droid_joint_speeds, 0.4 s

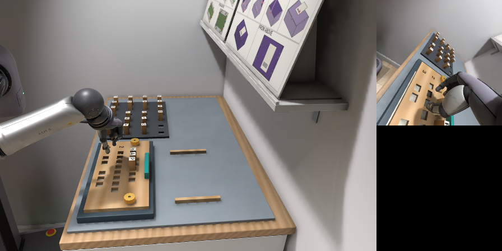R joints 152 101 39 112 -70 -76 -44, 396 -302 94, 1 0 -100, 52 86 0, 16, tips 12 19 104, 13 59 105, 5 37 62, -9 34 55. Torso joints 751. Base. Camera 389 -1061 552, 26 84 -47, 96 -28 3

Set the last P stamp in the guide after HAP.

[-0.17, 0.05, 0.13, 0.58, -0.56, 0.28, 1.14, 0.79, 0.000, 0.000, 0.000, 0.000, 0.000, 0.000, 0.000, 0.000, 0.000, 0.000, 0.000, 0.000, -0.001, 0.000, 0.000, 0.000]
